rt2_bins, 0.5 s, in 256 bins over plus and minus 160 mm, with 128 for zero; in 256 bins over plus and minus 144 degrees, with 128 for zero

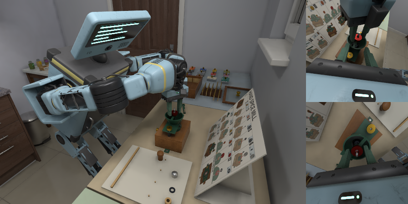R 509 3 161, 0 0 -100, -63 -78 0, 41. L 490 77 188, 23 -83 -51, -96 -26 0, 44. Base. Camera 704 -645 577, -37 80 -48, 91 41 -3

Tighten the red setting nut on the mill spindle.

0 128 128 128 128 128 182 161 128 128 128 128 128 128 152 128 128 128
